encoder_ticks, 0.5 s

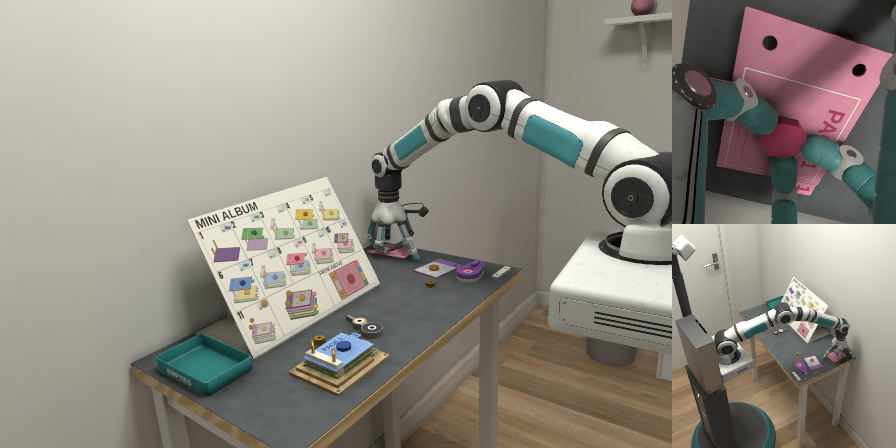R joints 20 62 58 0 60 -74, 719 -242 811, 0 0 -100, 59 80 0, 25, tips 0 -20 132, 100 -33 140, 12 16 133, -12 17 132, -102 -33 139. Torso joints 630. Base. Camera -28 1002 1339, 58 -76 -29, -81 -58 -7
2279,2750,2707,2051,2734,1206,25,0,-20,132,100,-33,140,12,16,133,-12,17,132,-102,-33,139,630,0,0,2048

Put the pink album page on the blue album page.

2251,2552,2940,2047,2635,1316,10,0,-17,130,102,-33,138,10,14,130,-10,14,130,-96,-31,142,630,0,0,2048
